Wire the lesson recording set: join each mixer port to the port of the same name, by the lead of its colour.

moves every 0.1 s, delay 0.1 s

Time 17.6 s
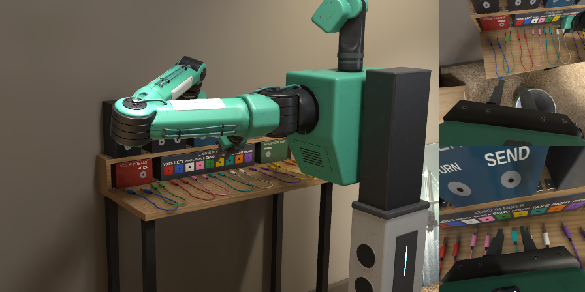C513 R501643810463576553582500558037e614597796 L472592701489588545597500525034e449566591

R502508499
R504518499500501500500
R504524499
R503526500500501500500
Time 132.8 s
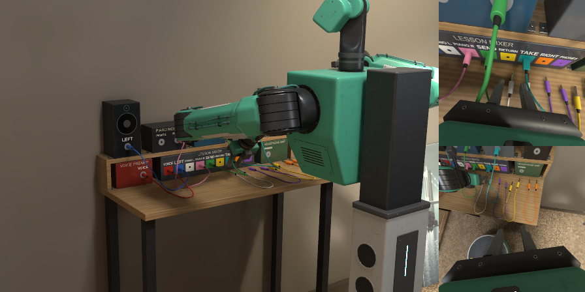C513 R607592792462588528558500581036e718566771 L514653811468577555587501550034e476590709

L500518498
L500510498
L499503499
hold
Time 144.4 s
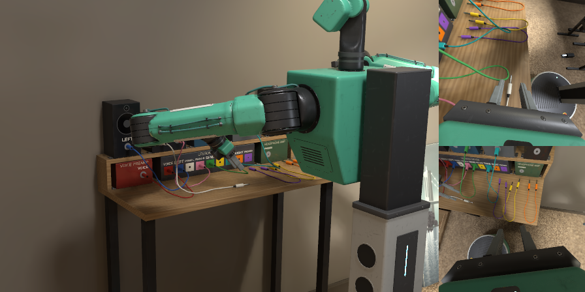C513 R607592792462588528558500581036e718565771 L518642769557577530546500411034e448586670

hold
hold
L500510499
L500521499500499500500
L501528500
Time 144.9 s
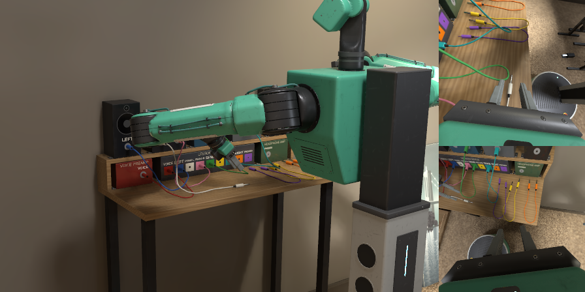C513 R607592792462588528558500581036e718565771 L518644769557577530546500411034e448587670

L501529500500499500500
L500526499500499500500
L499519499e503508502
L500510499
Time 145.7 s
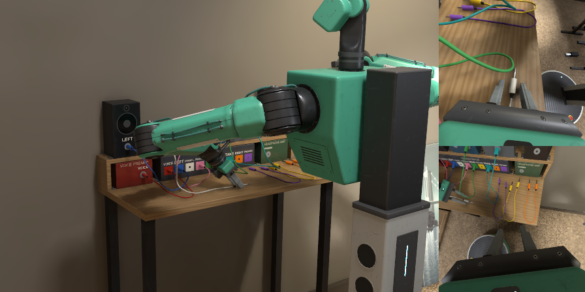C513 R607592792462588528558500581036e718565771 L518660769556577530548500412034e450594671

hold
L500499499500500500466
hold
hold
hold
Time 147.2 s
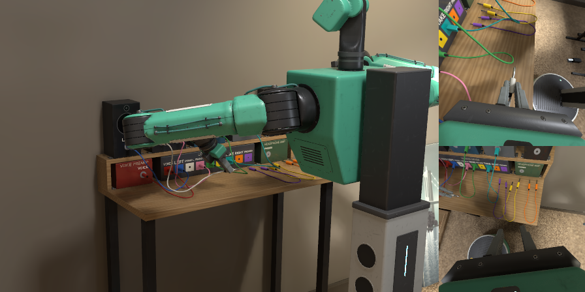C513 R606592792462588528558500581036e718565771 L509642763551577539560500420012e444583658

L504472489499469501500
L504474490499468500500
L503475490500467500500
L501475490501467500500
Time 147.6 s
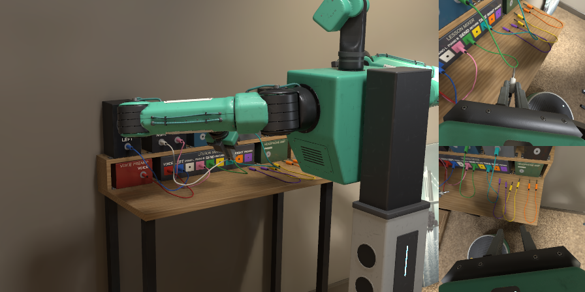C513 R607592792462588528558500581036e718565771 L511629758528578557590500456012e441575653

L500476491501468500500
L499478493500468500500
L497480495500468500500
L493484501500468500500e511496536
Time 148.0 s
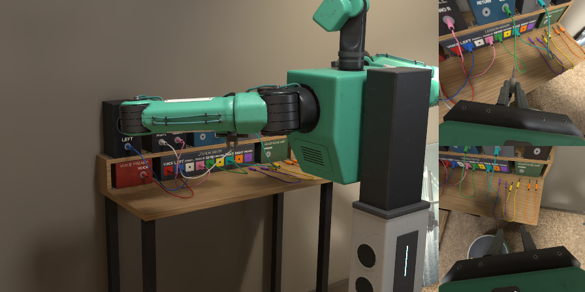C513 R607592792462588528558500581036e718565771 L511619755498577563600500503012e443575659

L488492508500469500500e513497537
L481506519500473500500e514504533
L477520526500478500500e511510525
L477532528500488500500
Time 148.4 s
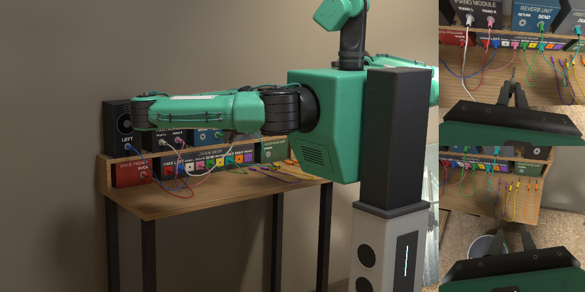C513 R607592792462588528558500581036e718565771 L506616759470578556588500547012e448574674

L479538526
L481541525
L481542526e506518505
L481542526501500499500e507517506
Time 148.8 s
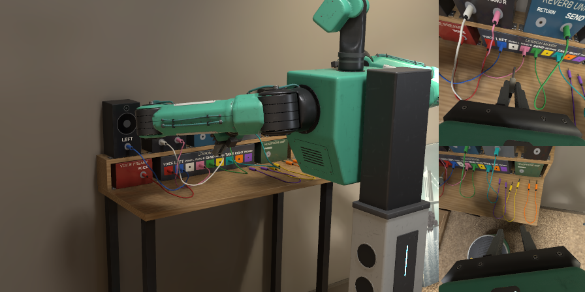C513 R606592792462588528558500581036e718565771 L497632772464578552582501557012e451583678

L482540526
L485534521500501500500
L487526515
L492514508
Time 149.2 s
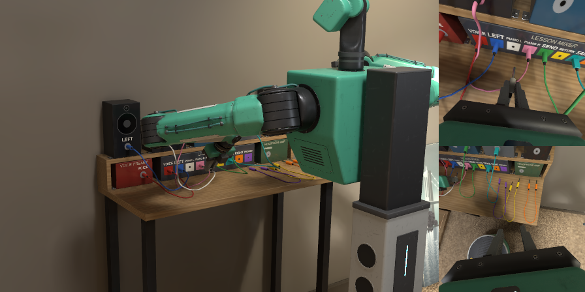C513 R607592793462588528558500581036e718565771 L489649783464578551582500557012e454590681

L497505503
hold
hold
L499499499
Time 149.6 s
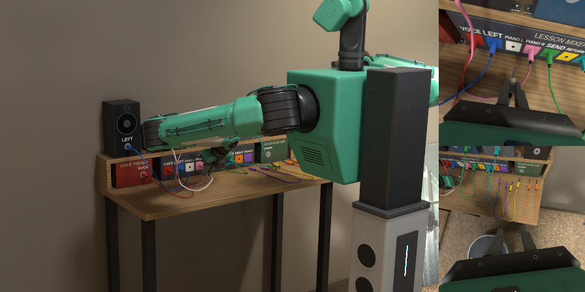C513 R607592792462588528558500581036e718565771 L487653786464578552583500556012e455592682

hold
hold
hold
L491497506501499500500
L482495513e501494505
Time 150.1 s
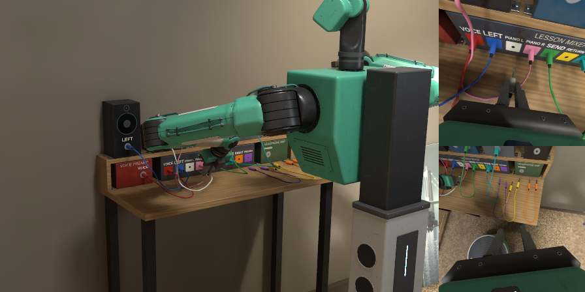C513 R607592792462588528558500581036e718565771 L487653786464578552583500556012e455592682

L480495516
L483496515501500500500
L488497511
L493498508
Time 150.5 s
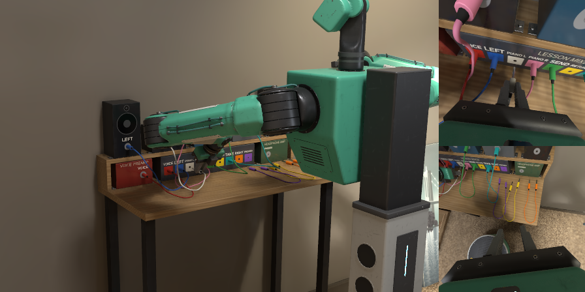C513 R607592793462588528558500581036e718565771 L479652793464577552582500557012e456590684

L495498506
L496499504
L498499502
hold
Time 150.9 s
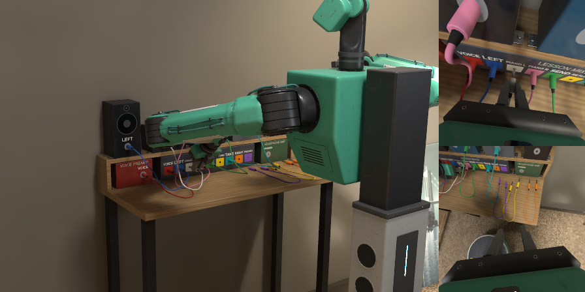C513 R607592792462588528558500581036e718565771 L476651796464577553582500557012e457590685

hold
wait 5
L499499501
L497499504
L496499505
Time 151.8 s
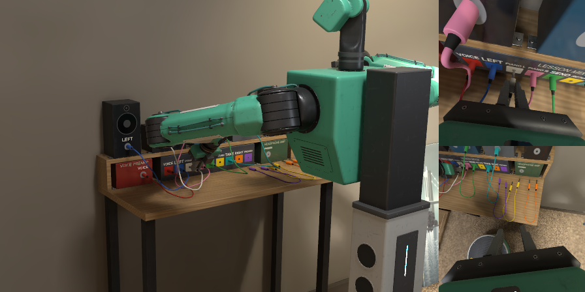C513 R607592792462588528558500581036e718565771 L476652797463577552582500557012e457590686

L495499506
L494499507
L494499507
L494499508e503497506
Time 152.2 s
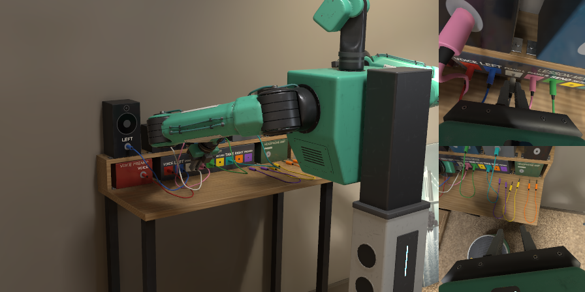C513 R607592792462588528558500581036e718565771 L475652799464577552582500557012e458590687

L492499510
L491499512
L490499513
L492499510
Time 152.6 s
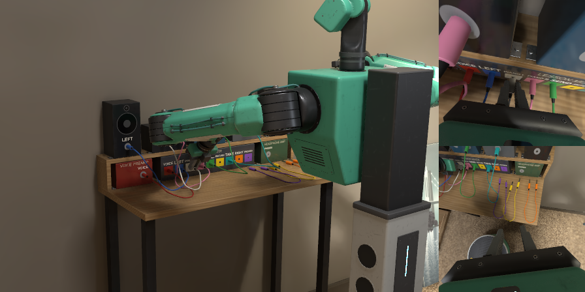C513 R607592792462588528558500581036e718565771 L473652801464578551582500557012e459589689

hold
hold
hold
L498499502
L501499498
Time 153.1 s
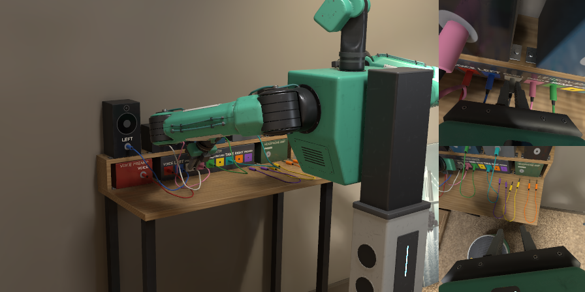C513 R607592792462588528558500581036e718565771 L473652801464578551582500557012e459589689

hold
L502498498
hold
hold
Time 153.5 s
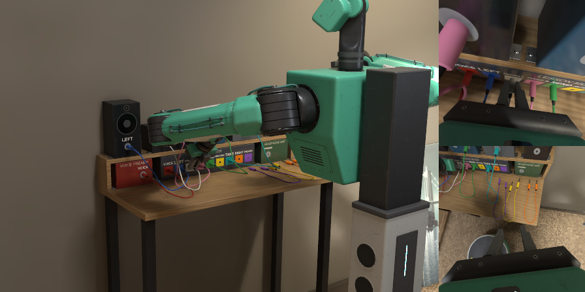C513 R606592793462588528558500581036e718565771 L473652801464577552582500557012e458590689

R492508507501502501497 L501498498501500500522
R483517517502504501500 L502497496
R476525525502506502500 L506488490
R472528529503508503500 L510477483
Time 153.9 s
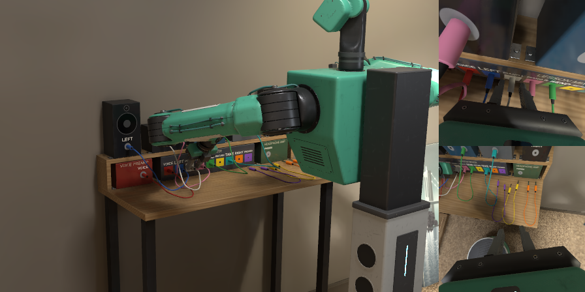C513 R603596796462587530561499580033e715566774 L474651801464577552582500557034e458590688

R471530530503508502500 L515466477e490484490
R471529530503508502500 L518461473e489480489
R471529530504508503500 L519460471e490480489
R471530530504508503500 L518460471e491482489
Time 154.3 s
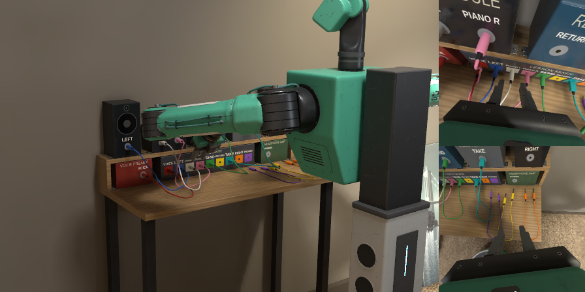C513 R591609810463585537570499572033e704572784 L480638792464577553582499557034e454583683

R472530531503508503500 L519459471e493483491
R472529531503508503500 L518460470e494482492
R472529531504508502500 L513463465499501500500e491480485
R471529531504508502500 L506468460498503500500
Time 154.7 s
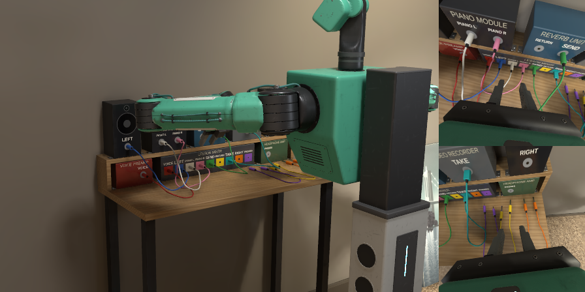C513 R578623824464582545578499563033e691579792 L488621779464577553582499557034e450575678

R471529530504507503500e465517512 L497476455497505499500
R472528529503507503500 L491483451496506498500
R476523526503507502500 L488485450496506498500
R482519520503506502500 L487485450496507498500
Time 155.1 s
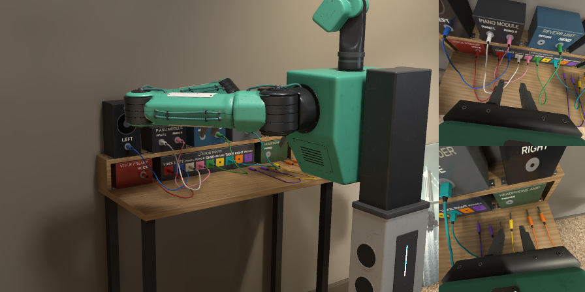C513 R565636838467578553584500554033e676587797 L488610761468579552586500552034e443569663

R491511511 L488485450496507498500e490491444
R498503503e495502501 L488486450496507499500e495490443
L488485450496507499500
R501500500 L488485450496506498500
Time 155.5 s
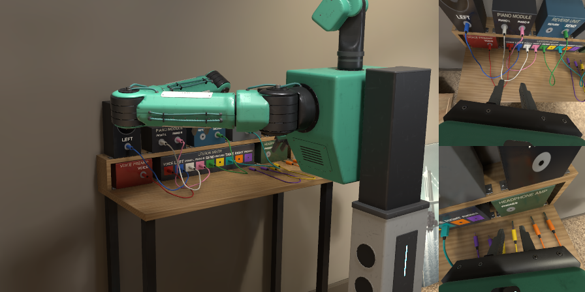C513 R560642844468576556587500549033e670591798 L482603739475582551591501542034e439565638

L488485450496506498500
L488486450496507498500
L488486451496507498500
L489486453496506498500
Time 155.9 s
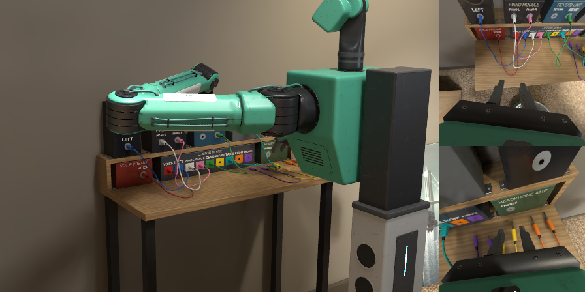C513 R560642844468576556587500549033e670591798 L477597718482586549594501533034e442563611

L492488461496505498500
L494491472497504499500
L496495486
hold
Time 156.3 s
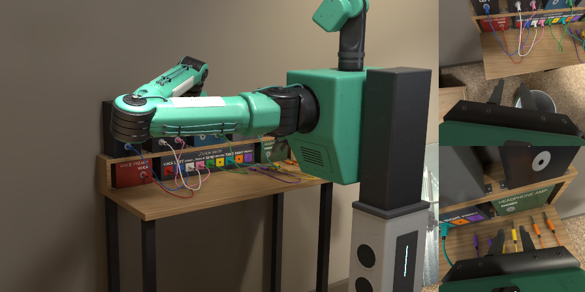C513 R560642844468576556587500549033e670591798 L473592701488588546597500525034e449564591

L501500500500500500500
hold
L501499499
hold
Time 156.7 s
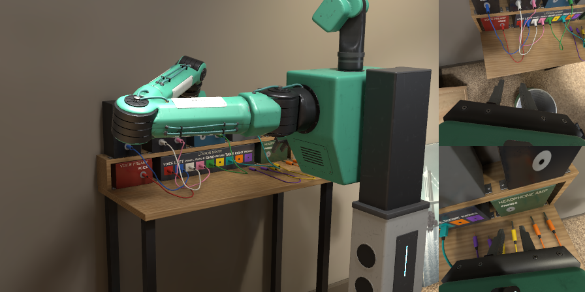C513 R560642844469576556587500549033e669591798 L472592700488588545597500525034e450564589

hold
R501498500
hold
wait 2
R501509499
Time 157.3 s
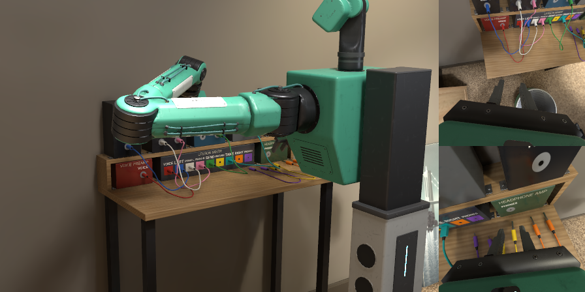C513 R560642844469576556587500549033e670591798 L472592700488588545597500525034e450564589

R501520499
R501526499500499500500
R501527499
R501523499
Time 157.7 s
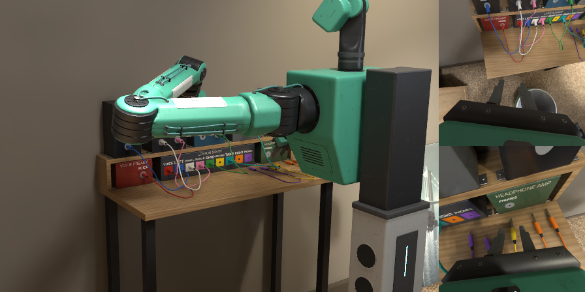C513 R560651844468576556587500550033e669596797 L472592700488588545597500525034e450564589

R501517498
R501510499
R501504499
hold
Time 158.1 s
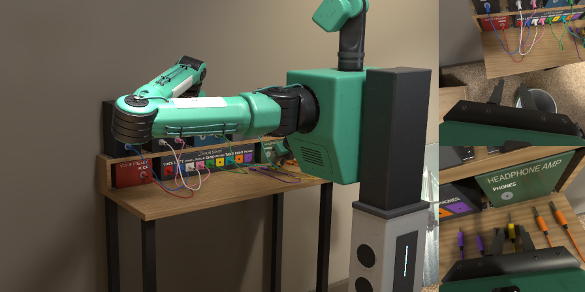C513 R560658844468576556587500550033e668598797 L472592700488588545597500525034e450564589

hold
R501499500
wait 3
R501499499500500500466
hold
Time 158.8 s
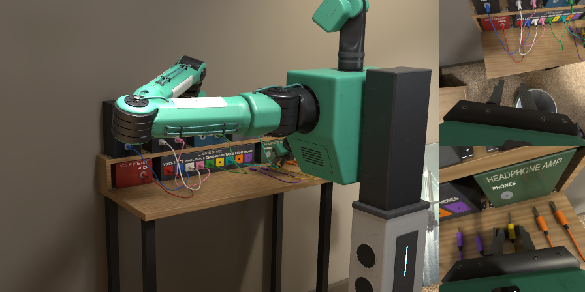C513 R560658844468576556587500550033e668598796 L472592700488588545597500525034e450564589

hold
hold
hold
hold
R504494494
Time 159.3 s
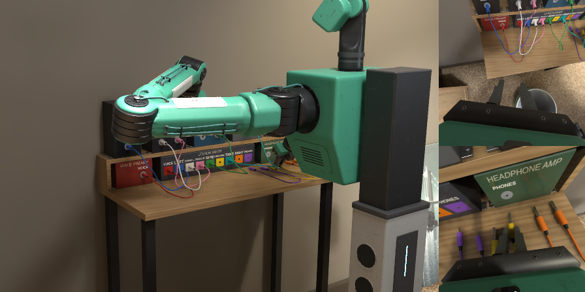C513 R560658844468576556587500550012e668598796 L472592700488588545597500525034e450564589

R510485484e511490500
R513472479
R512459480
R507451484
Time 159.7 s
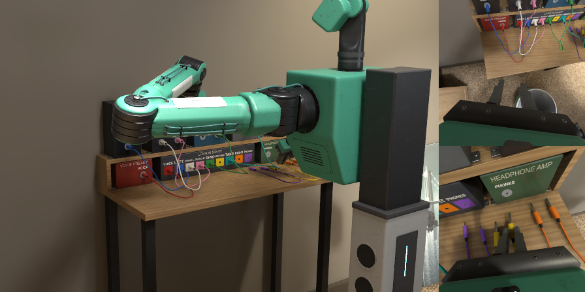C513 R564652839468576556587500550012e673594796 L472592700488588545597500525034e450564589

R501448489501499501500
R497446491503499502500e501481504
R494446490505499503500e497481505
R492447489505498503500
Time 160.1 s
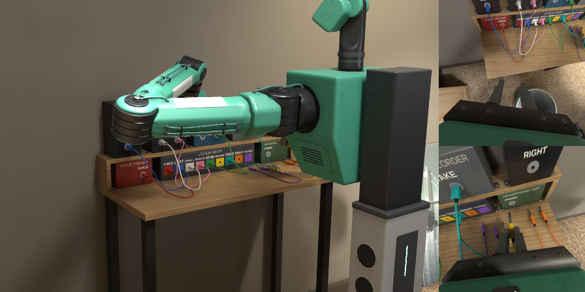C513 R565629833466575558586500551012e677587797 L472592700488588545597500525034e450564589

R492447490505498503500
R492446491505499503500
R493447491505499503500
R495446492505498503500e493481504
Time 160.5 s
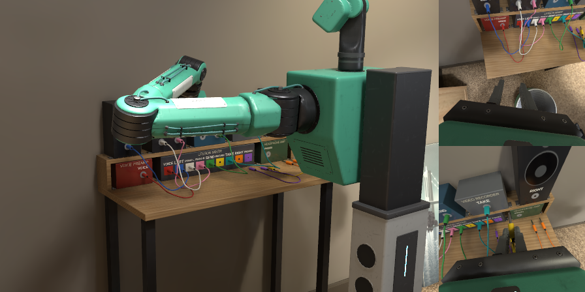C513 R561606829462568562585500553012e675580799 L472592700488588545597500525034e450564589

R496445492505499503500e493479504
R498446492504499503500e492480504
R499446493504499503500e492481503 Le500501502
R499446494504499503500e491481503
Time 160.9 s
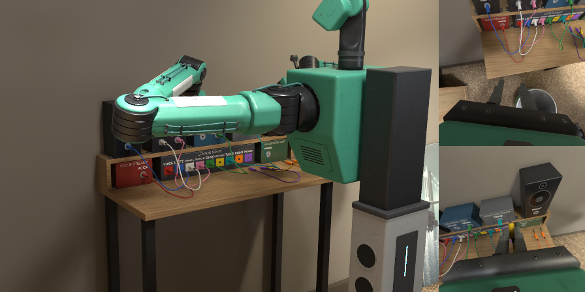C513 R559582825458562566584500554012e672571801 L472592700488588546597500525034e450564589

R500444494504500503500e490478503 Le500497501
R501446494504500502500e489478502
R501445495504500502500e488479502
R501445495503500503500e489477501
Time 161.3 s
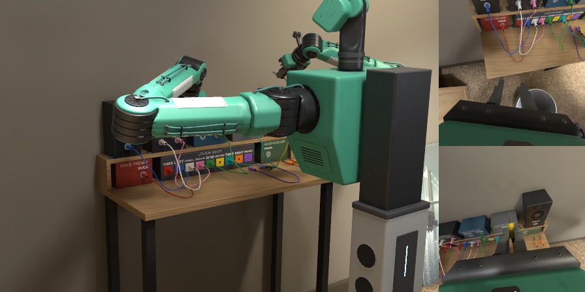C513 R559558823455556569584500555012e668562802 L472592700488588545597500525034e450564589

R501446494503499503500
R501447494504499502500
R501446494504500502500
R501453495503500503500
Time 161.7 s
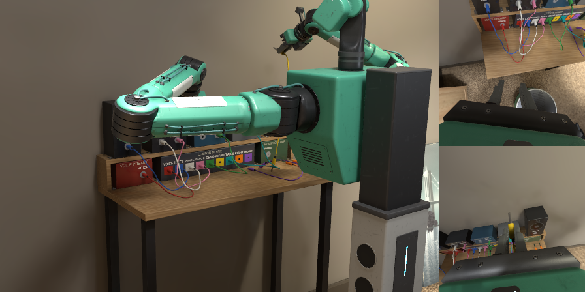C513 R559535821452551572583500556012e664552802 L472592700488588545597500525034e450563589

R501463496503500502500
R501476497e495487498
R502489499501500501500
hold
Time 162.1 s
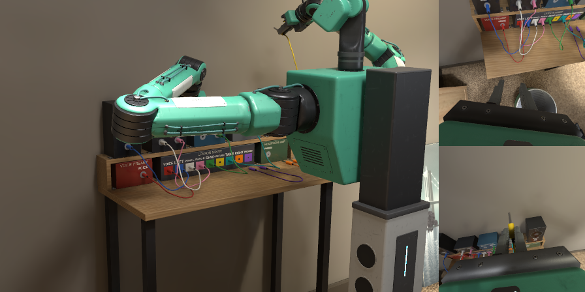C513 R558518819451547573583499555012e659544801 L472592700488588546597500525034e450564589

hold
hold
hold
hold
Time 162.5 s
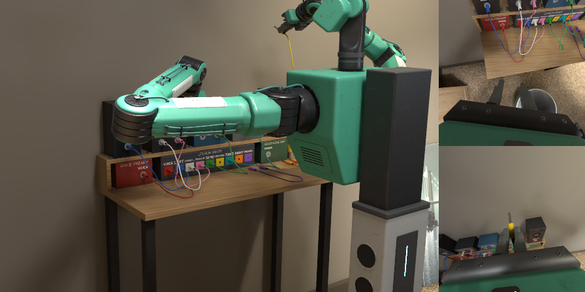C513 R559518819451547573583500556012e660544801 L472592700488588546597500525034e450564589

hold
hold
hold
hold
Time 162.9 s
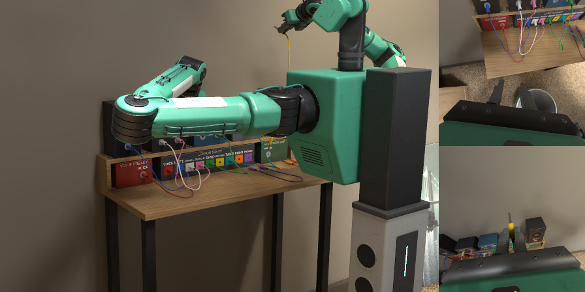C513 R559518819451547574583500556012e660544801 L472592700488588546597500525034e450564589

hold
hold
hold
hold
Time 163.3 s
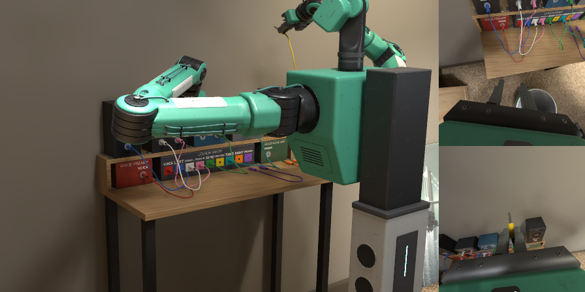C513 R559518819451547573583500556012e660544801 L472592700488588546597500525034e450564589

hold
hold
hold
hold
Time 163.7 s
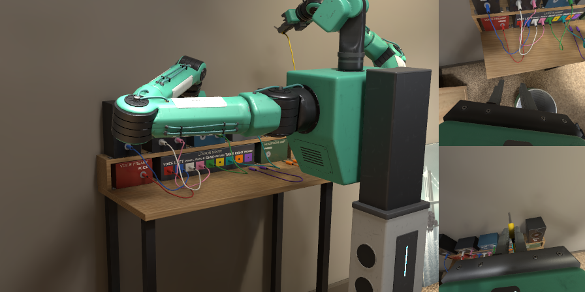C513 R559518819451547573583500556012e660544801 L472592700488588546597500525034e450564589

hold
hold
hold
hold
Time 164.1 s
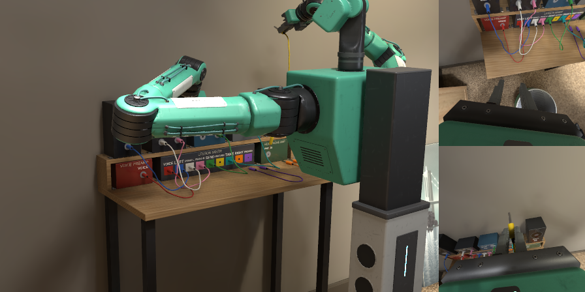C513 R559518819451547574583500556012e660544801 L472592700488588546597500525034e450564589

hold
hold
hold
hold
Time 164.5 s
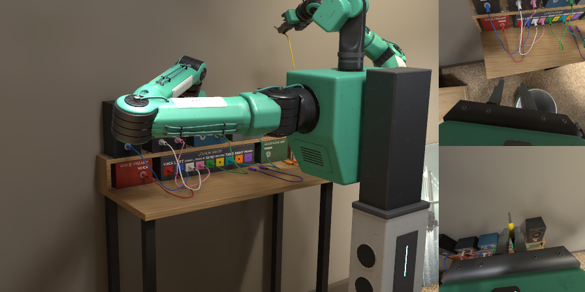C513 R559518819451547573583500556012e660544801 L472592700488588546597500525034e450564589

hold
hold
hold
hold
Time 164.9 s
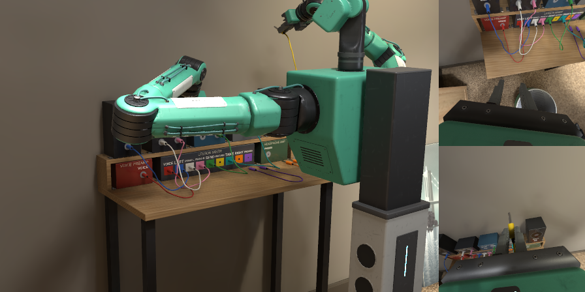C513 R559518819451547573583500556012e660544801 L472592700488588546597500525034e450564589

hold
hold
hold
hold
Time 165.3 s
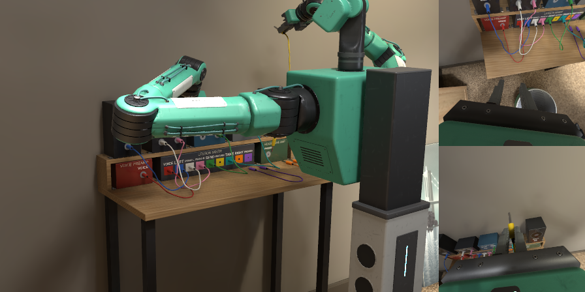C513 R559518819451547574583500556012e660544801 L472592700488588546597500525034e450564589

hold
hold
hold
hold
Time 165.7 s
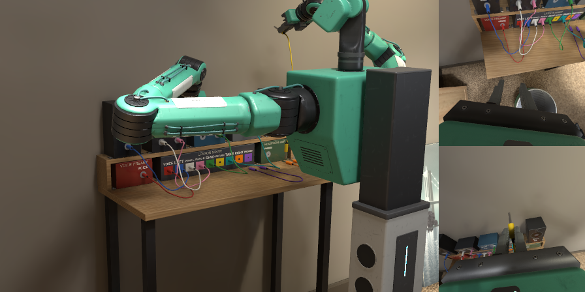C513 R559518819451547573583500556012e660544801 L472592700488588546597500525034e450564589

hold
hold
hold
hold
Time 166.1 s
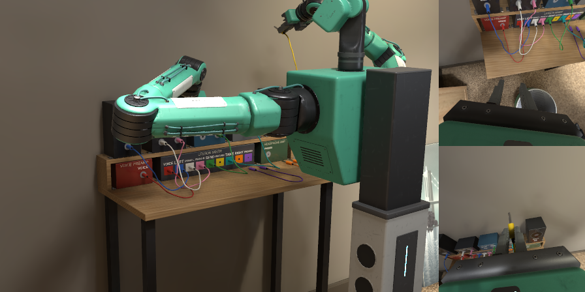C513 R559518819451547573583500556012e660544801 L472592700488588546597500525034e450564589

hold
hold
hold
hold
